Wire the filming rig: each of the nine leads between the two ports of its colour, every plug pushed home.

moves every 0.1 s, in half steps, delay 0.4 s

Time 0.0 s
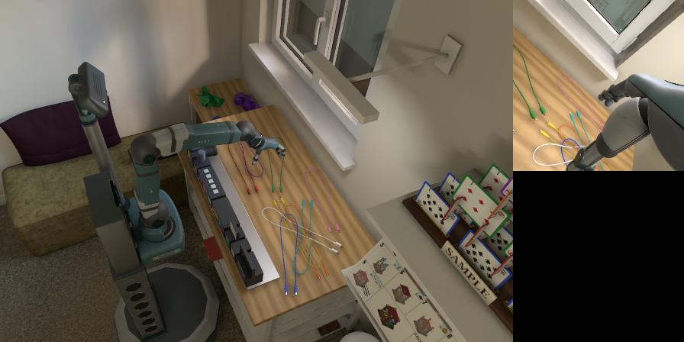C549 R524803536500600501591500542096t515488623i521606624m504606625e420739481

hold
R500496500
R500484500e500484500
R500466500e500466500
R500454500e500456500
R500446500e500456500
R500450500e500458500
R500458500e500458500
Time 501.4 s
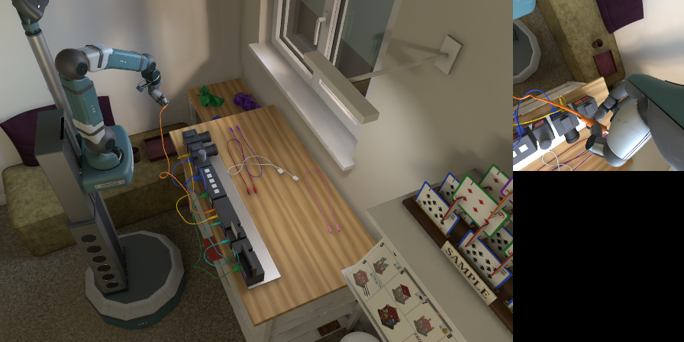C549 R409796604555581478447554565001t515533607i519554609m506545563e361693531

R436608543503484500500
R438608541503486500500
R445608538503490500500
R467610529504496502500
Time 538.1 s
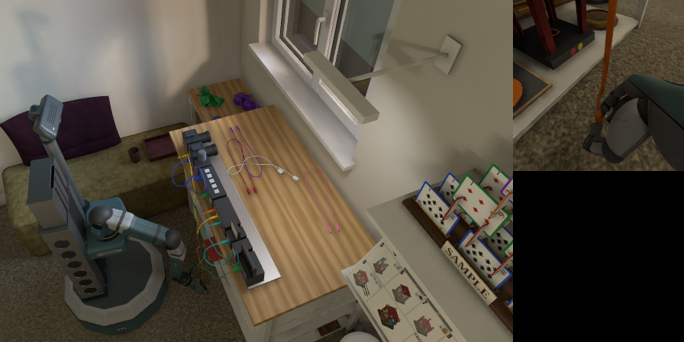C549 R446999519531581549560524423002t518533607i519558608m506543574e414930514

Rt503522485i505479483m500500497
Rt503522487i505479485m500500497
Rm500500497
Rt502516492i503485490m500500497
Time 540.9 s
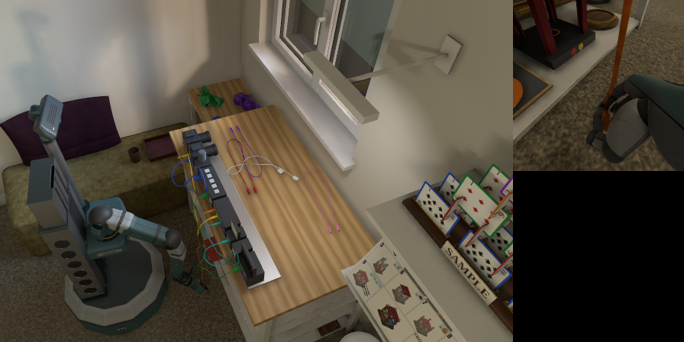C549 R446999519531581549560524423000t518539605i520553608m507545563e414930514

R511500509t500488504i496513502m499500506
Rt499487503i496515502m499500506
Rt500491501i497512501
Ri498507500m500500504
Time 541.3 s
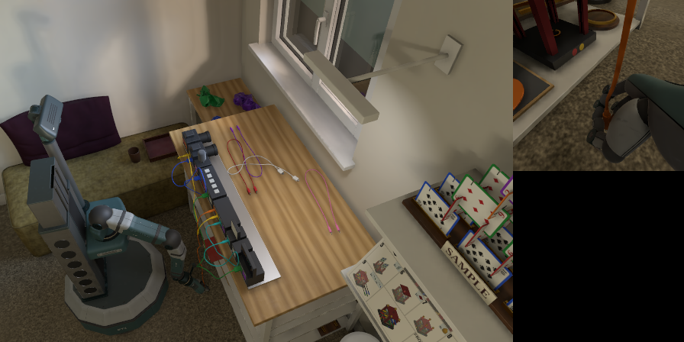C549 R447999520531581549560524424000t518541604i522551606m507544566e414930514

R497500497i498503500
R493500495t500501500i499500500m500500503
R492498494
R491498492500502500500i500497499
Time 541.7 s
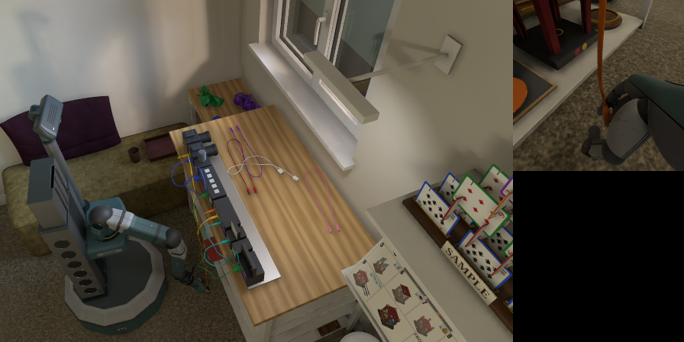C549 R448999521530581550560525424011t517529607i518565608m506544572e414930515

R492498494
R493498495i500497499
Ri500497499
R499500498i500496499
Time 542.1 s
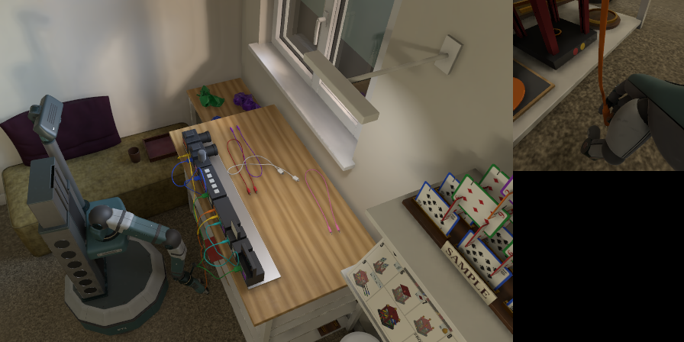C549 R447999520530582549560524424012t518529607i517568608m506543575e414930514

hold
Rm501500500
hold
hold
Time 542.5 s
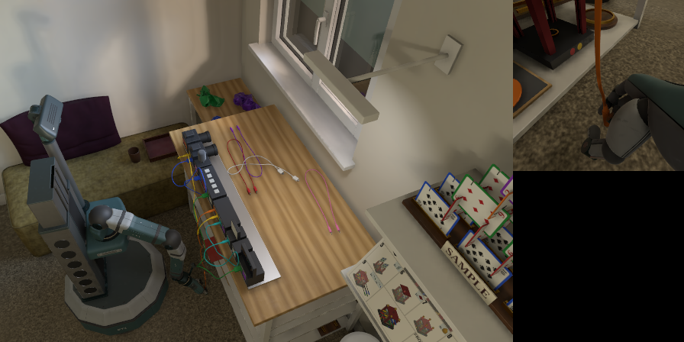C549 R445999519530582549559524423011t518529607i517567608m506543575e414929513

Rm500501500
hold
R498500504499498498500
R498500510
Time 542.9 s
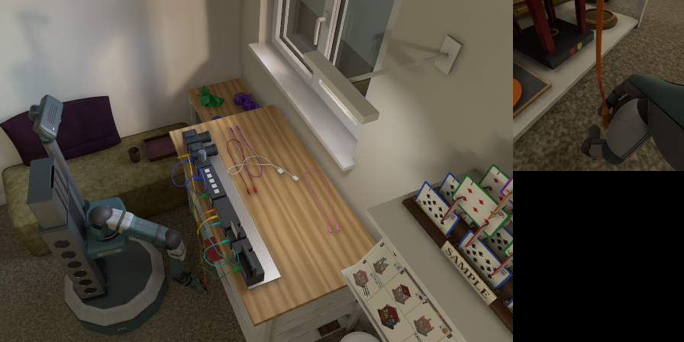C549 R445999519530582549559524423010t518529606i518564608m507543575e414929513

R496500511500498500500
R496500511m499500501
R498500507502500499500
hold
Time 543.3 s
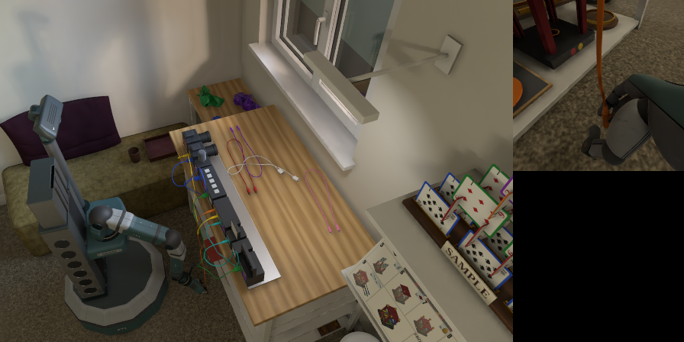C549 R445999520530582549560524424010t518529606i518564608m507544574e414929514

R500500500500500500500i499500499
hold
hold
hold
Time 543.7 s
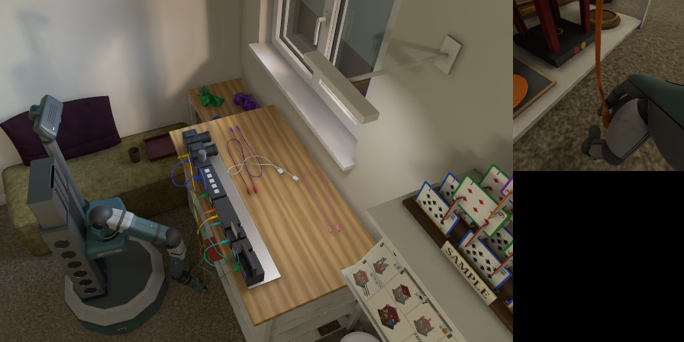C549 R445999521531581550561524424010t518529606i518564608m506544574e414930515

R500500503
hold
hold
hold
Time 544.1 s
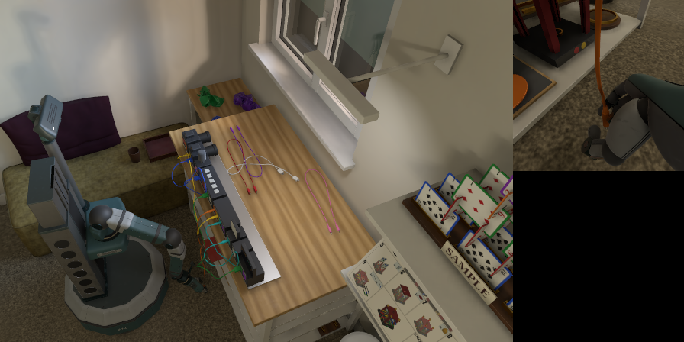C549 R445999521530581550561524424010t518529606i517565608m506544574e414930515

Rt500502499i500499499m500500499
Rt500504499i500497499m500500497
Ri501496498
Rt500503499m500500497
Rt500502499i500497499m500500497
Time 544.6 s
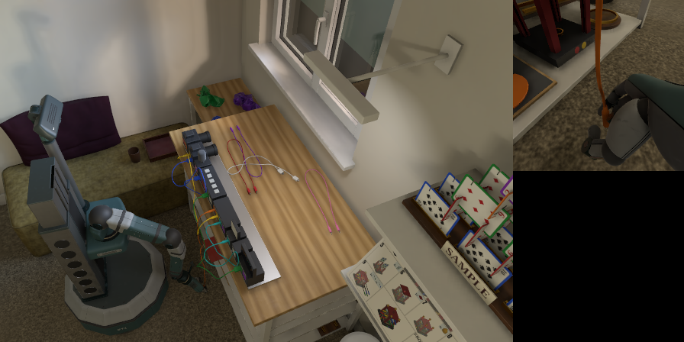C549 R445999522530581550561524424010t518529606i517565607m506544574e414930515

Rt500502499m500500497
Rm500500497
Rt500497502i499502502m500500502
Rt500497502
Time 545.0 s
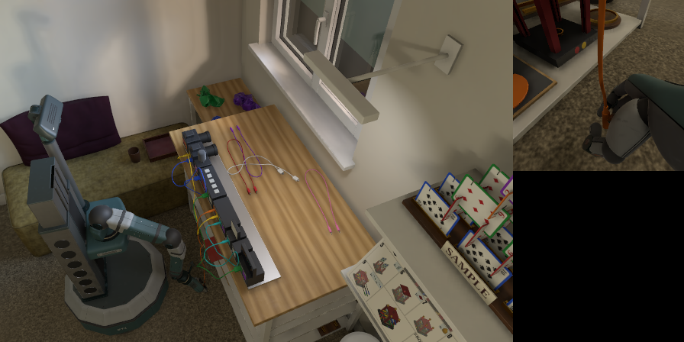C549 R445999522530581550561524424004t518533605i518562606m506544571e414930515

hold
Rm500500502
Rm500500502
Rm500500502
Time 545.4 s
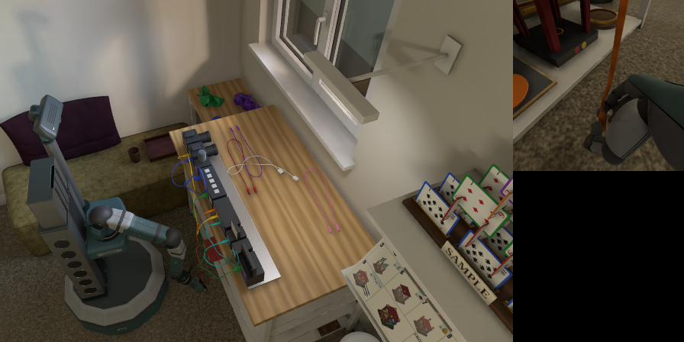C549 R445999522530581550561524424004t518533605i518561607m506543569e414930515

Rm500500502
Rm500500502
hold
hold
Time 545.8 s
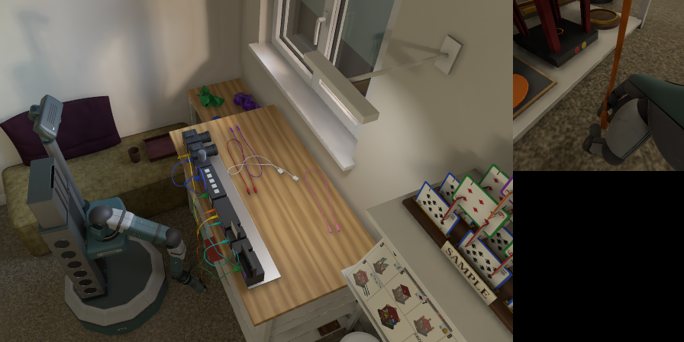C549 R445999522530581550561524424006t518532606i518563608m506543572e414930515

hold
hold
hold
hold
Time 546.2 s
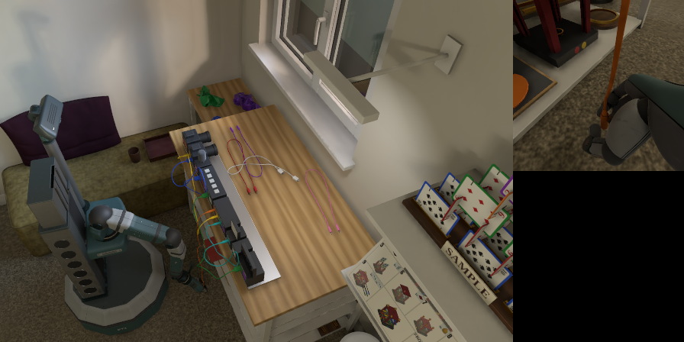C549 R445999522530581550561524424006t518532607i518563608m506543574e414930515

hold
hold
R503500497
R506502495
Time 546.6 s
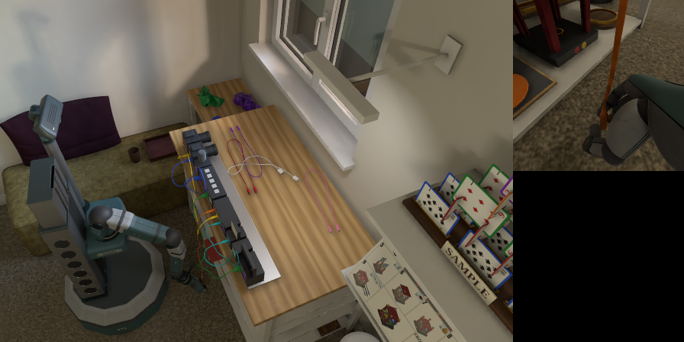C549 R445999522530581550561524424006t518532607i518563608m506543574e414930515

R506502492
R503500492
R499498493500500500500
hold
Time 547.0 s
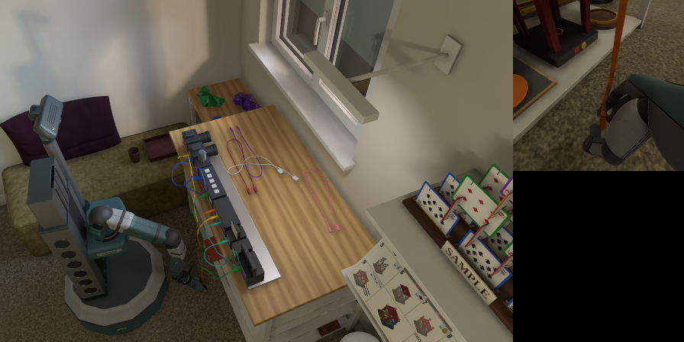C549 R445999521530581550561524424006t518532607i518563608m506543574e414930515

R499498496500500500500
hold
R499498498
hold
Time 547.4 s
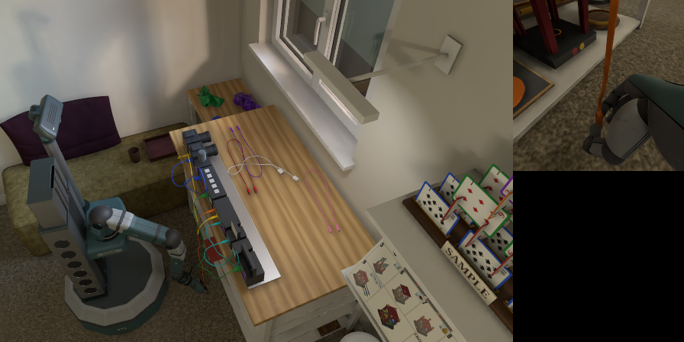C549 R445999520530582549560524424006t518532607i518563608m506543574e414930514

hold
hold
hold
R500500500500500500500
R500500497
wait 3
R501500502
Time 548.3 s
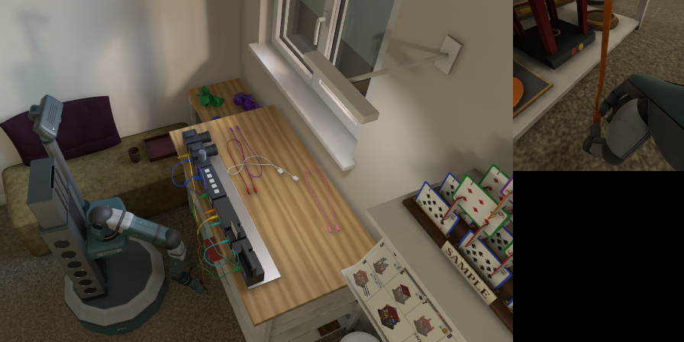C549 R445999519530582549560523424006t518532607i518563608m506543574e414929514

R504500502
hold
hold
hold
Rt500505500i501495500
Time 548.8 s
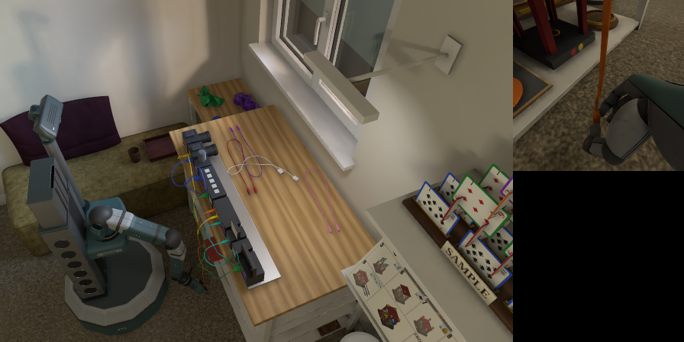C549 R445999519531582549560523424006t518532607i518563608m506543574e414929514

hold
Ri501495500
Ri500495500
Rt500498499i500498499
Rt501501497i501497497m500500497
Ri501497497
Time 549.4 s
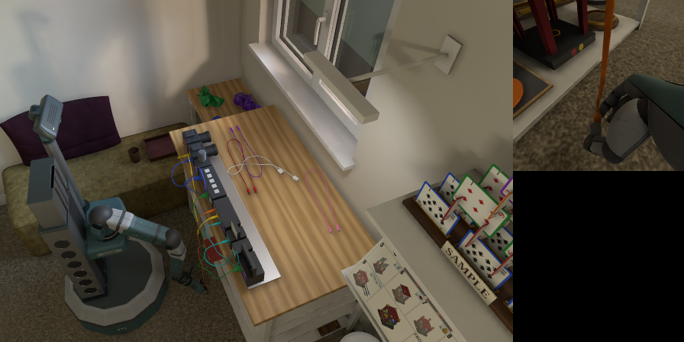C549 R446999519531582549560523424003t518534607i518561608m506543574e414929514

Rt501504498i501496498m500500497
Rt500504499i500497499m500500497
Rm500500497
Ri500496499m500500497
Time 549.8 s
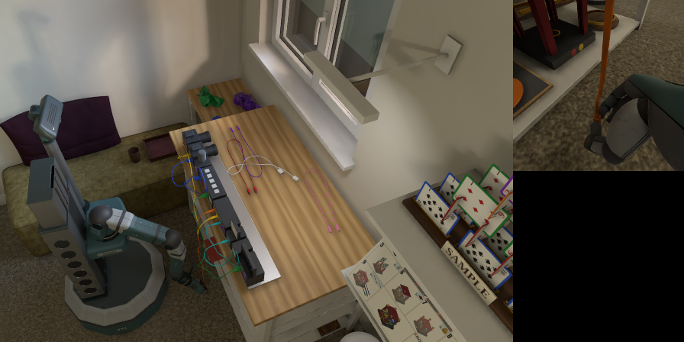C549 R446999519531582549560523424001t518534606i519557608m506543574e414929514

Rm500500497
hold
Rm500500497
hold
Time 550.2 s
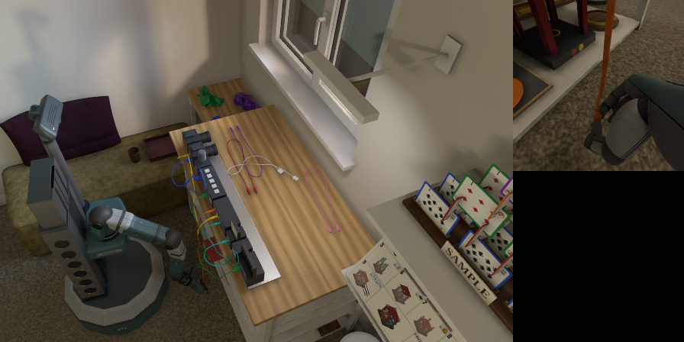C549 R446999519531582549560523424000t518535606i519557607m506543569e414929514

hold
Rt500506498i501494497m500501499
Rt502513494i503488493m500501500
Rt503520488i504482487
Rt503522486i505480485m500501499
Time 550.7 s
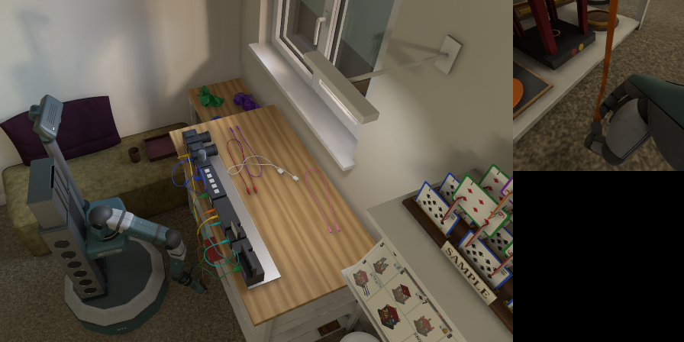C549 R446999519531582549560523424000t518535606i518557608m506543565e414929514

hold
Rt503522486
R500498500i505479485m500500499
R493492498500500503500
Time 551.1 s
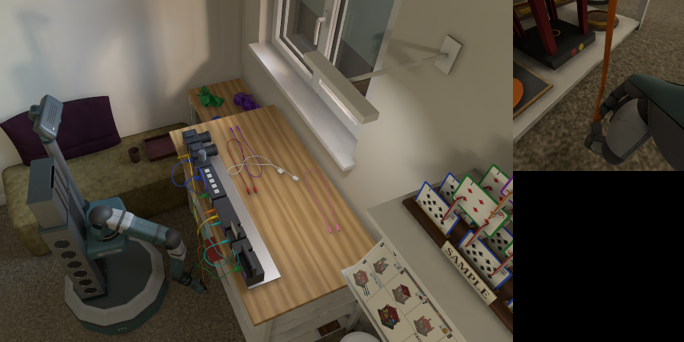C549 R446999519530582549560523424000t518535606i518557608m506544565e414929514

R485482495500500506500
R475468490498500510500
R467456487496498511500
R461448483498500513500
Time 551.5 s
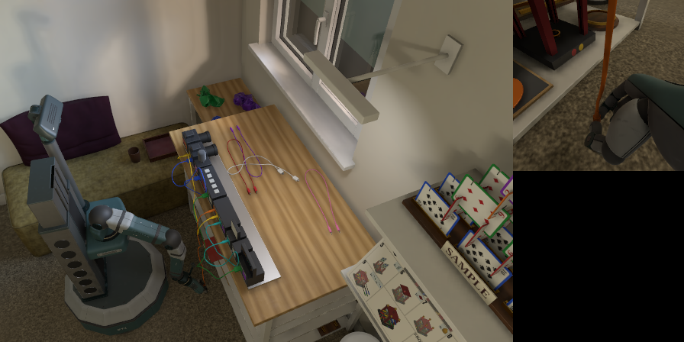C549 R446999519530582549560523424000t518536606i518557608m506545563e414929514

R460446485498500515500
R460442485499498517500
R459436483499498517500
R458430486499498520500
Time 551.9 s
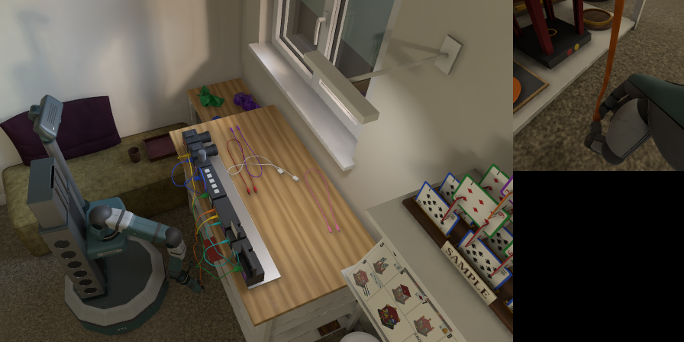C549 R441999517525584548559526423000t518536607i518557609m506545563e416921511

R460424488499496520500
R461422486499496520500
R463426488502496520500
R472444493500496516500
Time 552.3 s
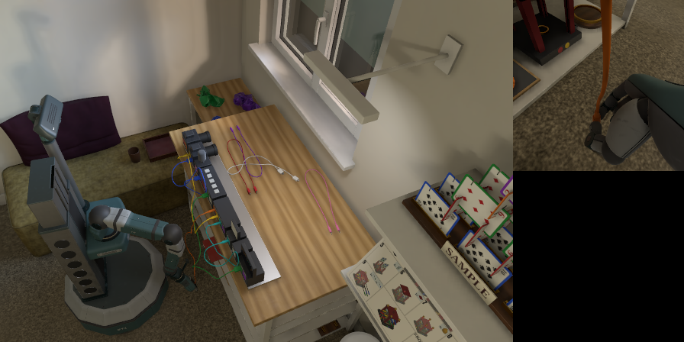C549 R431999513515587547556531423000t518536607i518557609m506545563e418906507

R482464495501496510500
R492484497
hold
hold
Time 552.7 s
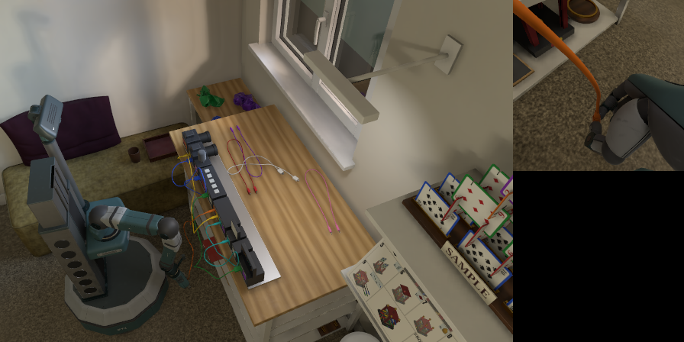C549 R422999510502588547553539425000t518536607i518557609m506545563e416886503

hold
hold
hold
R500498500
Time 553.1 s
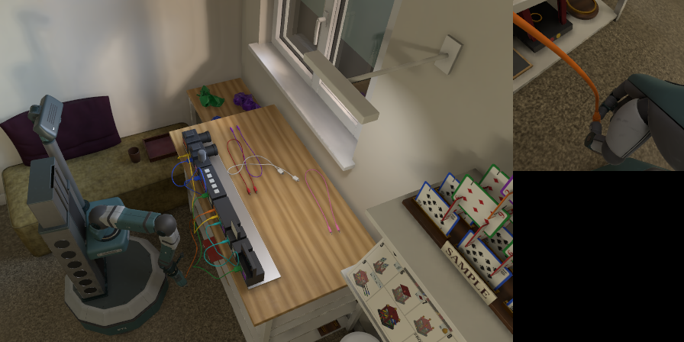C549 R419999510497588547552541425000t518536607i518557609m506545563e415880502

hold
R500498500
R500492500e500492500
R500484500e500484500
